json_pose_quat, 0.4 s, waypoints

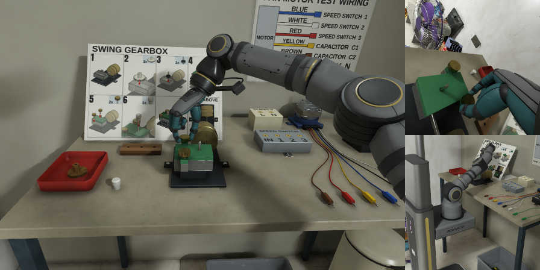R 465 319 939, 0 0 -100, -48 88 0, 11, tips 13 22 105, 13 55 105, 5 37 62. Base. Camera -33 319 1179, 90 -8 -42, -7 -100 4
{"arm": {"position": [0.465, 0.319, 0.939], "rotation": [0.000, -0.245, 0.970, 0.002], "gripper": 0.011, "thumb": [0.013, 0.022, 0.105], "index": [0.013, 0.055, 0.105], "middle": [0.005, 0.037, 0.062]}, "base": [0.000, 0.000, 0.000]}

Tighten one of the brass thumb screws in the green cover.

{"arm": {"position": [0.465, 0.320, 0.939], "rotation": [0.000, -0.096, 0.995, 0.001], "gripper": 0.000, "thumb": [0.014, 0.041, 0.099], "index": [0.015, 0.040, 0.100], "middle": [0.005, 0.037, 0.057]}}
